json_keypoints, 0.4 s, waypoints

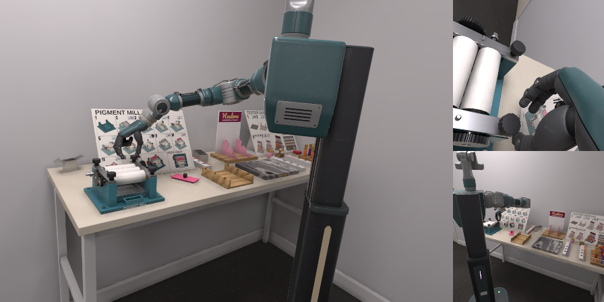R 590 -196 917, 1 2 -100, 88 48 2, 33, tips 14 22 124, 24 69 126, 6 70 126, -10 40 66, -22 39 60. Base. Camera 128 768 1213, 9 -97 -24, -99 -12 9
{"arm": {"points": [588.2, -198.2, 1037.2, 566.5, -208.8, 916.7, 612.8, -183.3, 917.7], "thumb": [14.4, 21.6, 124.4], "index": [24.1, 69.3, 125.8], "middle": [6.3, 69.7, 125.7], "ring": [-10.1, 39.8, 66.0], "little": [-21.7, 38.7, 59.7]}, "base": [0.0, 0.0, 0.000]}

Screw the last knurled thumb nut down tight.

{"arm": {"points": [564.2, -192.5, 1035.3, 548.4, -208.2, 914.7, 583.1, -171.0, 916.0], "thumb": [15.9, 24.9, 124.5], "index": [24.0, 69.2, 125.8], "ring": [-10.1, 39.7, 66.0], "little": [-21.5, 38.7, 59.7]}, "base": [0.1, 0.0, 0.000]}
